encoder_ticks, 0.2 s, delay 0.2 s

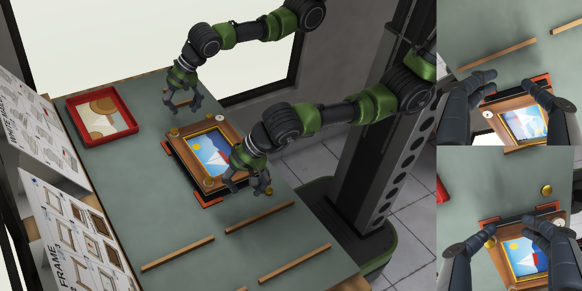R joints -2 13 83 -8 -59 -167, 620 -215 989, -5 1 -100, -99 16 5, 38, tips 0 -28 146, 12 27 147, -12 27 147. L joints -6 15 81 14 -60 157, 620 140 989, -4 2 -100, 89 -45 -5, 38, tips 0 28 145, 12 -27 146, -12 -27 146. Torso joints 835. Base. Camera 1083 729 1886, -38 -60 -71, -87 49 5
2028,2202,2989,1958,1377,147,38,0,-28,146,12,27,147,-12,27,147,1974,2218,2968,2209,1360,3829,38,0,28,145,12,-27,146,-12,-27,146,835,0,0,2048

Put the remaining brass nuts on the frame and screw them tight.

2027,2220,2954,1957,1386,149,38,0,-28,145,12,28,147,-12,27,147,1976,2236,2934,2211,1370,3824,37,0,28,145,12,-27,146,-12,-27,146,835,-89,-18,2046
